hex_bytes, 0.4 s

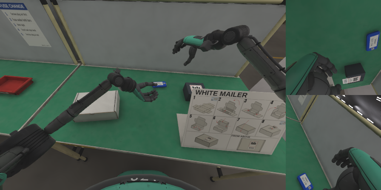R 186 280 495, -19 94 28, -54 -34 77, 68, tips 15 5 124, 21 88 125, 4 89 125, -12 89 122, -28 91 109. L 61 408 405, 92 8 38, 2 -99 17, 27, tips 15 -26 124, 21 -68 125, 4 -68 125, -12 -68 122, -28 -70 109. Base. Head 0 46. Camera 577, 0 75 66, 100 0 0

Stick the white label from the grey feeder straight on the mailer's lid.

80080080080080080049B800800800800800800800800800800800800800800800800800800800800800B6F8008008008008008008008008008008008008008008007D74107AB800800
